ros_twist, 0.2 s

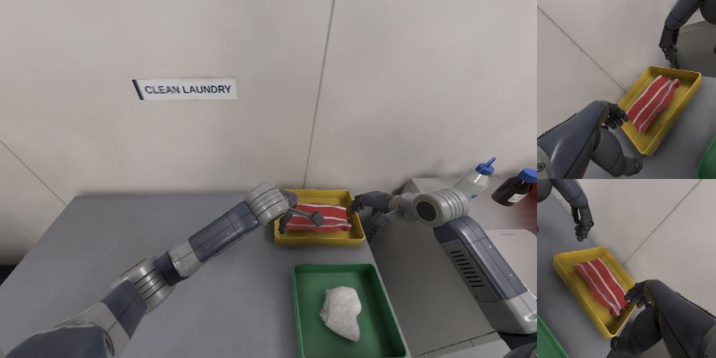R 490 -283 172, 3 1 -100, 95 32 4, 67, tips 15 6 124, 21 88 125, 4 88 125, -13 88 122, -27 90 109. L 496 -57 172, 3 -2 -100, -93 37 -4, 67, tips 15 -6 124, 21 -88 125, 4 -87 125, -13 -88 122, -27 -87 110. Base. Head 0 44. Camera 116 -2 707, 72 0 -70, 0 -100 0

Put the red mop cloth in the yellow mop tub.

finished: true
